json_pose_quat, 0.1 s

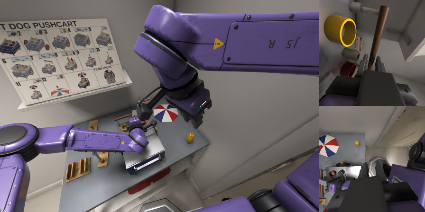R 300 -149 422, 2 -41 -91, -91 -38 15, 23. L 566 31 202, 98 3 -21, 21 5 98, 25. Base. Head -12 43. Camera 131 -17 654, 72 -15 -68, -21 -98 0
{"right": {"position": [0.300, -0.149, 0.422], "rotation": [0.173, 0.821, -0.530, 0.124], "gripper": 0.023}, "left": {"position": [0.566, 0.031, 0.202], "rotation": [0.448, 0.530, 0.570, 0.439], "gripper": 0.025}, "base": [0.000, 0.000, 0.000], "head": [-0.209, 0.751]}

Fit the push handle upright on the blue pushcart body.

{"left": {"gripper": 0.030}}
